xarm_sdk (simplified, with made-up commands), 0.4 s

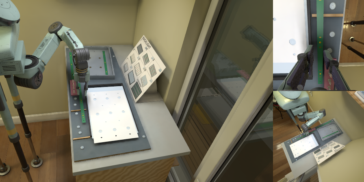R 499 -69 77, -3 -2 -100, -100 6 3, 25. Base. Camera 396 -1060 913, 32 71 -63, 94 -31 13
arm.set_servo_cartesian([499.2, -69.2, 77.3, 178.6, -1.2, -93.3])
arm.set_gripper_position(178)
base.move(0.0, 0.0, 0.0)

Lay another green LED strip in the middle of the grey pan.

arm.set_servo_cartesian([489.8, -86.5, 51.7, 178.1, -1.7, -92.8])
base.move(-0.1, 0.1, 0.0)
